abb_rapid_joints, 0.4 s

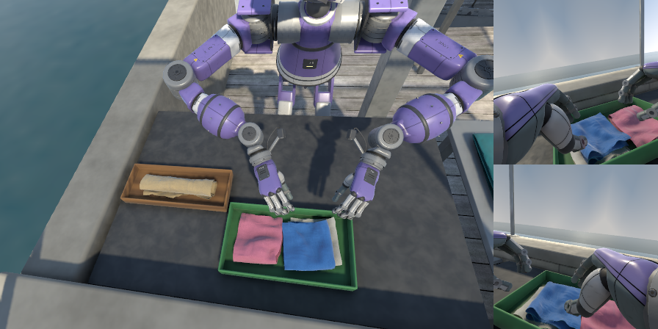R joints 109 48 -97 109 13 -34 108, 603 -44 941, 30 54 -79, 92 4 38, 34, tips 15 23 125, 21 71 126, 4 71 125, -13 72 122. L joints 107 54 -95 112 16 -36 102, 597 90 940, 32 -49 -81, -93 1 -37, 34, tips 15 -22 124, 21 -71 125, 4 -71 125, -13 -72 122. Torso joints 396. Base. Camera 909 -49 1647, -51 -16 -85, -14 98 -11
T_ROB_R: MoveAbsJ [108.5,47.6,-97.4,109.0,13.1,-33.6,107.8], vmax, fine, tool0;
T_ROB_R: g_MoveTo 33.8;
T_ROB_R: Set_thumb [15.0,22.5,124.5];
T_ROB_R: Set_index [21.0,71.3,125.6];
T_ROB_R: Set_middle [4.0,71.3,125.2];
T_ROB_R: Set_ring [-12.7,71.8,121.6];
T_ROB_L: MoveAbsJ [106.7,53.9,-94.7,112.4,16.4,-35.7,101.9], vmax, fine, tool0;
T_ROB_L: g_MoveTo 34.0;
T_ROB_L: Set_thumb [15.3,-22.3,124.2];
T_ROB_L: Set_index [20.8,-71.3,125.4];
T_ROB_L: Set_middle [4.0,-71.3,125.4];
T_ROB_L: Set_ring [-12.5,-71.7,121.7];
Set_torso [396.4];
Set_base [0.0,0.0,0.0];

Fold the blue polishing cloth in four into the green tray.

T_ROB_R: MoveAbsJ [115.4,50.9,-99.4,113.4,20.1,-34.5,105.3], vmax, fine, tool0;
T_ROB_R: g_MoveTo 33.5;
T_ROB_R: Set_thumb [15.1,22.3,124.5];
T_ROB_R: Set_middle [4.1,70.9,125.2];
T_ROB_R: Set_ring [-12.7,71.4,121.6];
T_ROB_L: MoveAbsJ [112.4,57.4,-95.1,116.4,24.3,-36.7,97.7], vmax, fine, tool0;
T_ROB_L: g_MoveTo 34.4;
T_ROB_L: Set_thumb [15.5,-22.0,124.2];
T_ROB_L: Set_index [20.7,-71.4,125.4];
T_ROB_L: Set_middle [4.1,-71.8,125.3];
T_ROB_L: Set_ring [-12.5,-72.3,121.7];
Set_torso [395.3];
Set_base [-0.1,0.0,0.0];
